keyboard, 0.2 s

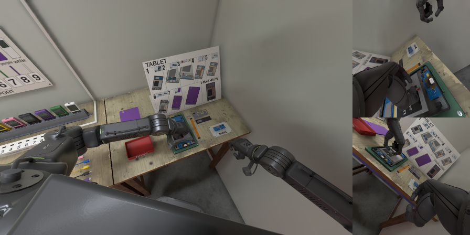R 248 578 224, -2 100 4, -36 -5 93, 3, tips 14 28 90, 15 51 92, 5 36 62, -8 34 56, -18 32 50. L 29 605 318, 3 100 2, -86 4 -52, 3, tips 14 -28 90, 15 -51 91, 5 -36 62, -8 -33 55, -18 -33 50. Base. Head 13 54. Camera 641, 0 81 58, 100 0 0

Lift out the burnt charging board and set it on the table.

R> x1 L> s1 q1 x1
